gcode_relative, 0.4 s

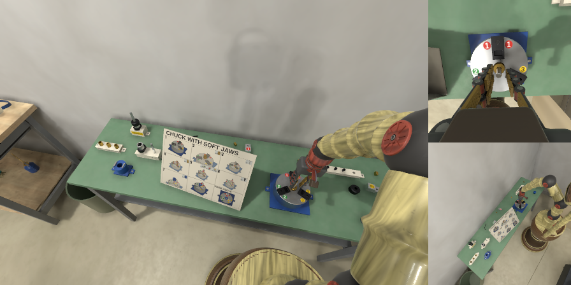R 477 -80 122, 0 0 -100, 1 -100 0, 28. Base. Camera 49 206 922, 58 12 -81, 21 -98 0

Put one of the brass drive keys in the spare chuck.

G91 G1 X6.3 Y-15.9 Z32.6 A-0.1 B0.0 C-0.5 S28.3
